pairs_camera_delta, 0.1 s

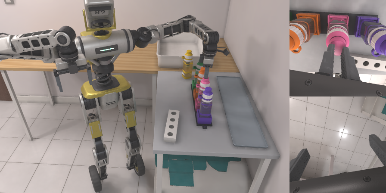R -282 -47 1001, 2 81 58, 92 -25 32, 110. L 330 -115 1310, 2 81 58, -25 57 -79, 14. Base. Camera 903, -2 -81 -58

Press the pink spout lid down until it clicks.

R: position x=+1 y=+0 z=+0 | L: position x=+0 y=+0 z=+0 rotation rx=-0.1 ry=+0.0 rz=+0.0 grip=+31 | base forward=+0 left=+0 turn_left=+0.0
